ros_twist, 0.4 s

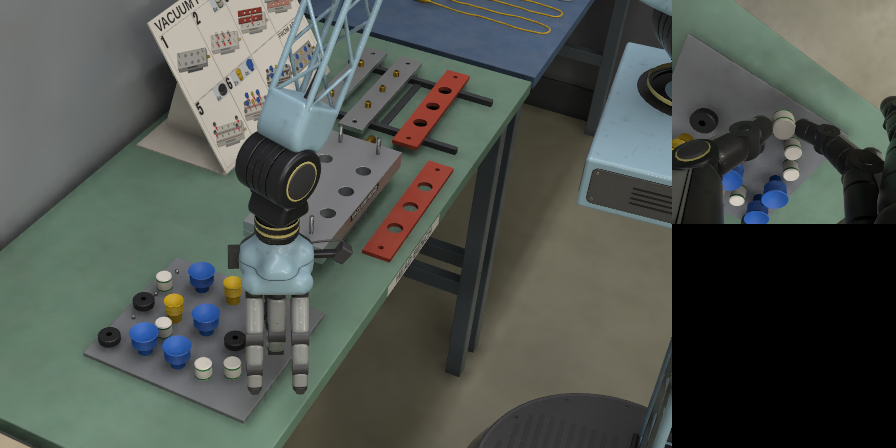R 529 442 67, -1 3 -100, -43 90 3, 19, tips 0 -23 175, 30 101 174, 0 20 178, -30 98 175. Base. Camera 105 1472 1144, 25 -75 -62, -93 -35 5

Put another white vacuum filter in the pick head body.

twist: {linear: {x: 0.032, y: -0.150, z: 0.152}, angular: {x: 0.00, y: 0.00, z: 0.00}}
gripper: {position: 0.005}
thumb: {thumb_x: 0.000, thumb_y: 0.000, thumb_z: 0.000}
index: {index_x: 0.000, index_y: -0.016, index_z: 0.007}
middle: {middle_x: 0.000, middle_y: 0.000, middle_z: 0.000}
ring: {ring_x: 0.000, ring_y: -0.005, ring_z: 0.002}
cmd_vel: {linear: {x: 0.000, y: 0.000}, angular: {z: 0.000}}
